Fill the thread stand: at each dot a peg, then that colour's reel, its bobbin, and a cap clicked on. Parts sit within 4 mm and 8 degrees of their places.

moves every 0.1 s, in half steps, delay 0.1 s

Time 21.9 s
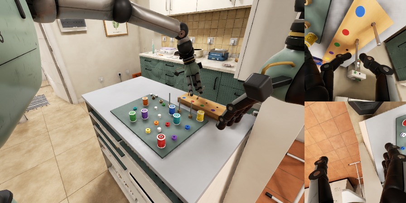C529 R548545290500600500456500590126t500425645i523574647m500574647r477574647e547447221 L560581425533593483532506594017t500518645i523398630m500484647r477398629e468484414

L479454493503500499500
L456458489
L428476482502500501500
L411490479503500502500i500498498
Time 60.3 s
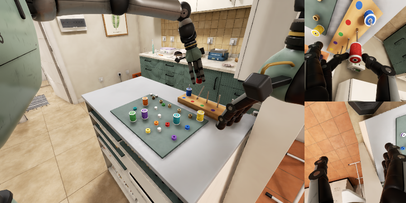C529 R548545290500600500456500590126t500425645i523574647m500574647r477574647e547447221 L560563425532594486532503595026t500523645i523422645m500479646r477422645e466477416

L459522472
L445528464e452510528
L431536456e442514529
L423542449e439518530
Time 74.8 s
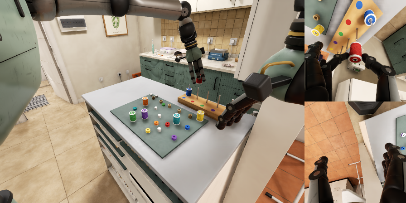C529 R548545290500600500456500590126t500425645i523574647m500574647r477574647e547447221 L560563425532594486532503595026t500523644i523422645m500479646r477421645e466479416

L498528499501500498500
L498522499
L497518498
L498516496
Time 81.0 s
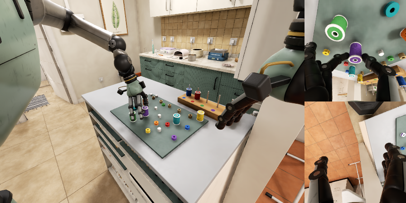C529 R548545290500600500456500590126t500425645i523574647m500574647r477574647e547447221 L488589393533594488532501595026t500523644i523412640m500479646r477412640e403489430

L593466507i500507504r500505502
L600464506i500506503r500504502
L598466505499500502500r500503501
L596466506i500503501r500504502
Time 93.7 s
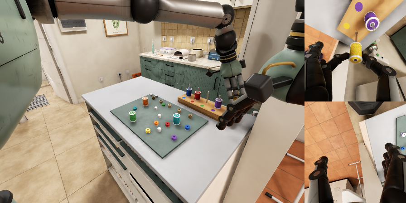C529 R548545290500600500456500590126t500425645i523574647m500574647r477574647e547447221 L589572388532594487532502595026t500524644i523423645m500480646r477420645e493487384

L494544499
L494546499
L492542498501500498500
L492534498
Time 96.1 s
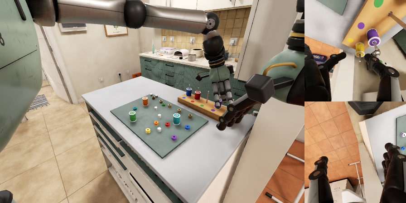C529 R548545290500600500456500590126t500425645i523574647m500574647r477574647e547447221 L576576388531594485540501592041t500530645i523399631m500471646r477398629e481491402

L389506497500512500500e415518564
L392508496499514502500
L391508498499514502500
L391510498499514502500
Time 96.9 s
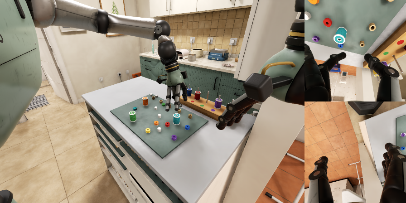C529 R548545290500600500456500590126t500425645i523574647m500574647r477574647e547447221 L529580389528594480557500582042t500530645i523399631m500471646r477397629e440494427

L391508497499512502500
L391510497500512500500
L391508497500514500500
L391508497500514500500
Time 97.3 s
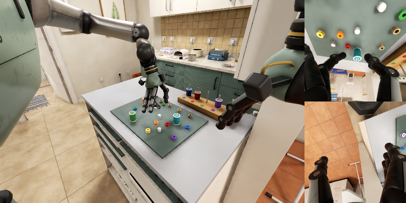C529 R548545290500600500456500590126t500425645i523574647m500574647r477574647e547447221 L505582389526594478564500576042t500530645i523399631m500471646r477397629e420493430

L391510497500512500500
L396512496500512500500
L410514497499514502500
L428516498499512502500
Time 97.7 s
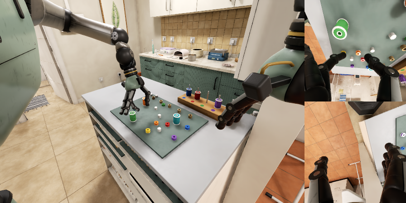C529 R548545290500600500456500590126t500425645i523574647m500574647r477574647e547447221 L484584389524594476571500571042t500530645i523399631m500471646r477397629e399490429

L453518498
L473516499
hold
hold
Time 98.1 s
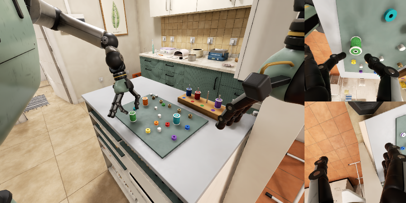C529 R548545290500600500456500590126t500425645i523574647m500574647r477574647e547447221 L471587389522594474575501566042t500530645i523399631m500471646r477397629e390488427

hold
hold
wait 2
L502498497
hold
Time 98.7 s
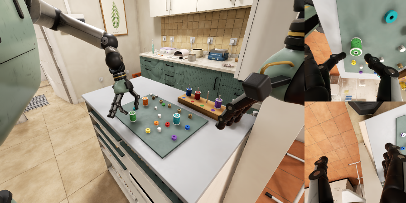C529 R548545290500600500456500590126t500425645i523574647m500574647r477574647e547447221 L470588389522594474575501566042t500530645i523399631m500471646r477397629e390488427

L502498497
hold
hold
L498512499
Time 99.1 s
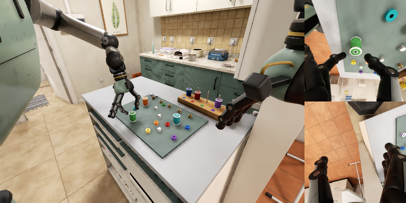C529 R548545290500600500456500590126t500425645i523574647m500574647r477574647e547447221 L471588389522594474575501566042t500530645i523399631m500471646r477397629e391488427

L498526499t500499500i500498498m500501500
L499526497t500496500m500505500
L498518499t500492500m500508500
L498510499t500489500m500511500
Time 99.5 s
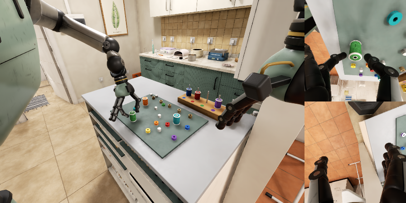C529 R548545290500600500456500590126t500425645i523574647m500574647r477574647e547447221 L471593389522594474575501566038t500529645i523400632m500473646r477397629e392489428

L499504497t500499500m500502500
Lt500496499i500499499m500507498r500503502
Lt500494498i500502502m500512496r500506505
Lt500491497i500505504m500514495r500506505
Lt500490497i500507505r500506505
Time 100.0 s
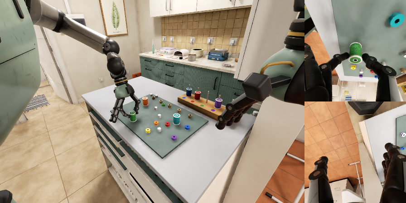C529 R548545290500600500456500590126t500425645i523574647m500574647r477574647e547447221 L471594389522594474575501566028t500524645i523401632m500479646r477399630e392490428

L499496497i500507505m500513496r500506505
L501484498i500507505r500507505
L509472500i500507504r500507504
L533466507500494500500i500506504r500507504
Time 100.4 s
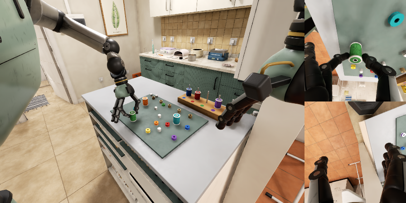C529 R548545290500600500456500590126t500425645i523574647m500574647r477574647e547447221 L471593389522594474575501566026t500523644i523408638m500480646r477406636e392490428

L559466513500488500500r500507504e541500512
L582468517500486500500i500504502r500507504e563504515
L597468523499486502500i500502501r500507504e579506515
L602466524499486502500r500506503
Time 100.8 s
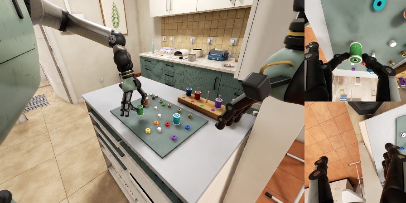C529 R548545290500600500456500590126t500425645i523574647m500574647r477574647e547447221 L483586392524594475570500571026t500523644i523415642m500479646r477416642e400490429

L602466524500484500500i500502501r500505502
L600466523500484500500
L600466523500484500500
L600468523500484500500
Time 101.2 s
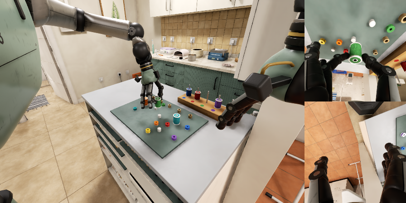C529 R548545290500600500456500590126t500425645i523574647m500574647r477574647e547447221 L505579397526594477562502579026t500523644i523418643m500479646r477422645e418491431

L602468524500484500500
L603468525500486500500e590490484
L602466524500486500500e593486479
L601468525502484501500e592488472
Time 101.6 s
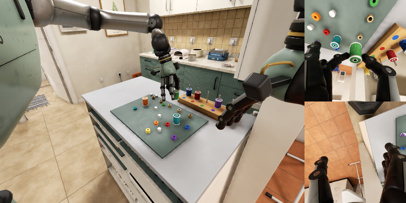C529 R548545290500600500456500590126t500425645i523574647m500574647r477574647e547447221 L525574402528594479553503585026t500523644i523418644m500479646r477423645e436490429

L600468523500484500500e595486467
L600468523501484498500
L599468524501484498500
L589476521500484500500
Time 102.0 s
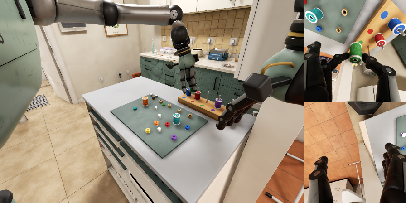C529 R548545290500600500456500590126t500425645i523574647m500574647r477574647e547447221 L550566408530594482542504591026t500523644i523418644m500479646r477423645e456487422

L573482517500486500500
L553492512503490499500
L532498509
L513500505501498498500
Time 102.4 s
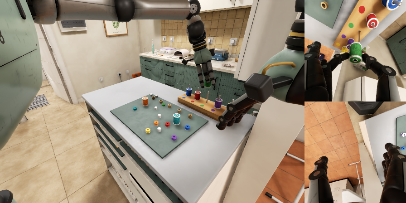C529 R548545290500600500456500590126t500425645i523574647m500574647r477574647e547447221 L567563412531594485533504594026t500523644i523418644m500479646r477423645e472484411

hold
hold
hold
hold
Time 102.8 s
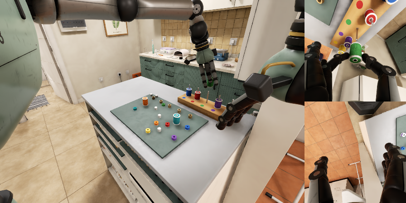C529 R548545290500600500456500590126t500425645i523574647m500574647r477574647e547447221 L570563413532594486532504595026t500523644i523418644m500479646r477423645e475484409

hold
hold
L495498497
hold
hold
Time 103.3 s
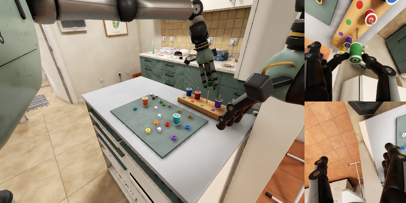C529 R548545290500600500456500590126t500425645i523574647m500574647r477574647e547447221 L570563413532594486532503595026t500523644i523418644m500479646r477423645e474484409

hold
L497512498502500501500
L497524498504500500500
L497526498
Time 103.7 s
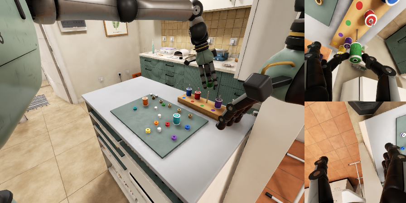C529 R548545290500600500456500590126t500425645i523574647m500574647r477574647e547447221 L569564413531594486532503595026t500523644i523418644m500479646r477423645e474485409

L497522498
L497518498
L497514498
L497518498
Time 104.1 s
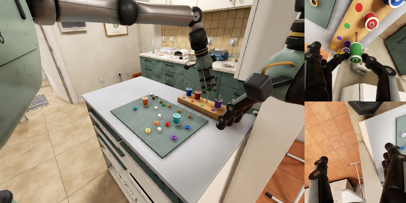C529 R548545290500600500456500590126t500425645i523574647m500574647r477574647e547447221 L569570413531594488532502595026t500523644i523418644m500479646r477423645e475487409

L497526498
L498536499
L497544501
L497546498
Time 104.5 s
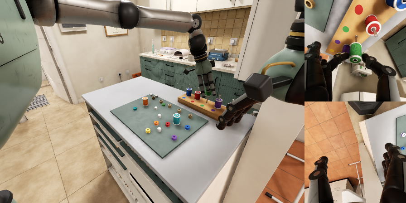C529 R548545290500600500456500590126t500425645i523574647m500574647r477574647e547447221 L569577413531594488532502595026t500523644i523418644m500479646r477423645e475491407

L495544497
L497532498
L496522500
L497514498
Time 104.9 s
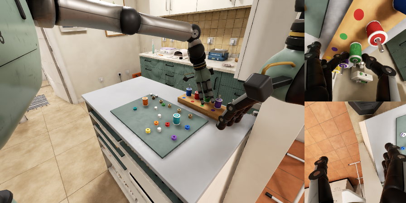C529 R548545290500600500456500590126t500425645i523574647m500574647r477574647e547447221 L569585413531594488532502595026t500523644i523418644m500479646r477423645e476496405

L497508498t500493498i500501500m500510497
L497504498t500498499m500504499
Lt500501500i500499500m500499500
Li500499500
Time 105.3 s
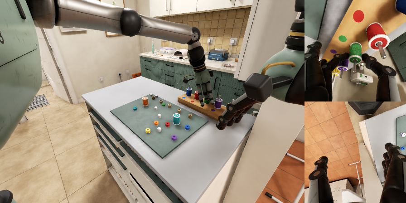C529 R548545290500600500456500590126t500425645i523574647m500574647r477574647e547447221 L569588413531594488532502595027t500524644i523419644m500479646r477423645e477497405

L497498498t500501500m500499500
Lt500501500
Lt500503500m500497500
Lt500506500i500493496m500493500r500492496
L497494498i500489493m500494500r500486492
L497482498i500489493r500486492
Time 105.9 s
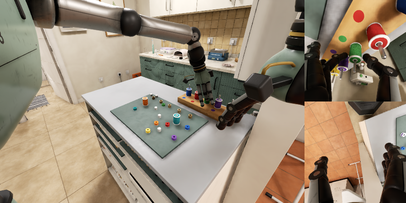C529 R548545290500600500456500590126t500425645i523574647m500574647r477574647e547447221 L569588413531594488532502595037t500528644i523415642m500473647r477419643e477497404

L497464498t500497500i500484488m500504500r500481487
L496442500t500498500i500488491m500503499
L488432493t500501500m500501500
L465440477t500499500i500497497m500502500
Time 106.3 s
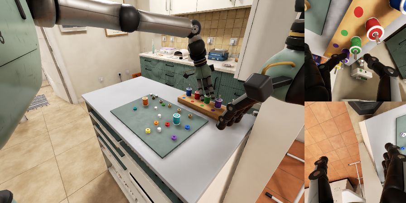C529 R548545290500600500456500590126t500425645i523574647m500574647r477574647e547447221 L569581413532594488532501595037t500528644i523400632m500474646r477401632e476494407

L439454461
L420472450t500495499i500501501m500507498r500502502e425494551
L414486444t500499500i500499499m500501500r500499500e427500543
L414492441e432506535
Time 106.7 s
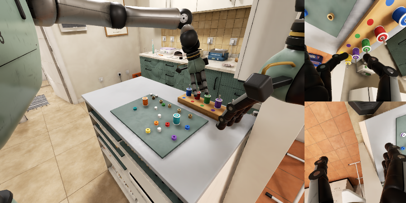C529 R548545290500600500456500590126t500425645i523574647m500574647r477574647e547447221 L556571404532594488532501595031t500527644i523398630m500478646r477398630e462490417

L416496441t500497500i500501501m500504500r500501501e440504528
L416498441500500500500t500499501i500499500m500499501r500500499
L415498442t500499500m500503500r500499499
L415502442t500500501m500498501r500497497
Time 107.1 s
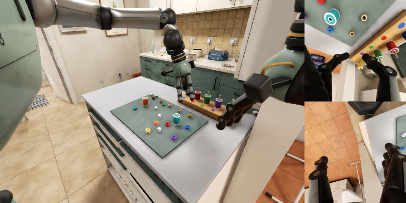C529 R548545290500600500456500590126t500425645i523574647m500574647r477574647e547447221 L538570392533594489532500595029t500525645i523397629m500478646r477400631e448491425

L415512442r500497498
L421526445m500498500r500496497
L428544452r500498498
L442566460
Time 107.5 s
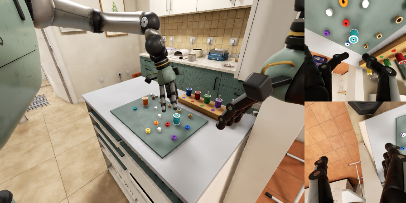C529 R548545290500600500456500590126t500425645i523574647m500574647r477574647e547447221 L520574381533594489532500595031t500525645i523398630m500477647r477397629e437493428

L459578472e483532497
L475578483r500498498
L489566491
L493552496
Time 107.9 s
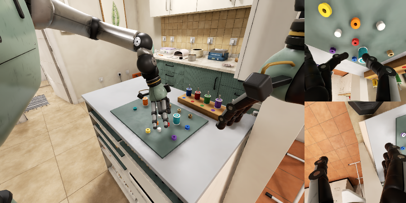C529 R548545290500600500456500590126t500425645i523574647m500574647r477574647e547447221 L512591376532594489532501595031t500525645i523398630m500477646r477400631e433500428

L497530498
L498512499501500498500
hold
L498498499
